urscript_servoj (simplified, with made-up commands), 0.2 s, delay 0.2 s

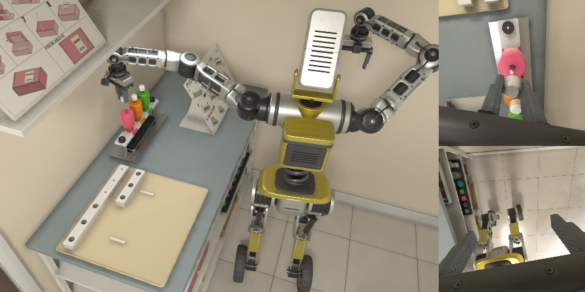R joints 144 40 -111 101 -48 99 -124, 366 -170 416, 0 0 -100, 0 -100 0, 110. L joints 115 58 66 47 -98 -101 44, 110 759 292, 0 0 -100, 47 88 0, 25. Torso joints 423. Base. Camera -1074 164 1250, 71 11 -70, 17 -99 2
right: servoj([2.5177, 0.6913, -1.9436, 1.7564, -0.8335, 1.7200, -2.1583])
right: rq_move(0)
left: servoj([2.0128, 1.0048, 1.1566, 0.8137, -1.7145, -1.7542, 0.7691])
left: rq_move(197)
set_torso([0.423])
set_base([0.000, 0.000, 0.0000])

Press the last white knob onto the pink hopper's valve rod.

right: servoj([2.5185, 0.6920, -1.9436, 1.7576, -0.8335, 1.7201, -2.1580])
left: servoj([1.9020, 0.9883, 1.2808, 0.8893, -1.7016, -1.6917, 0.7365])
left: rq_move(254)
set_base([0.000, 0.000, -0.0001])
